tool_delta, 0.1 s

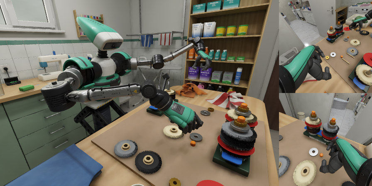R 168 312 452, 24 90 36, 84 -1 -54, 23, tips 16 20 106, 16 74 108, 6 44 74, -10 40 66, -21 39 59. L 369 183 860, -37 91 -20, -46 1 89, 24, tips 16 -20 107, 16 -74 108, 6 -43 74, -10 -40 66, -21 -39 60. Base. Camera 413, -1 35 94, 100 3 0

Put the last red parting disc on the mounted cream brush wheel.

R461523491492499518501t500499500i500500500m500500500r500500500l500500500 L500500500500500500501t501500500i500500500m500500500r500500500l500500500 B500500500
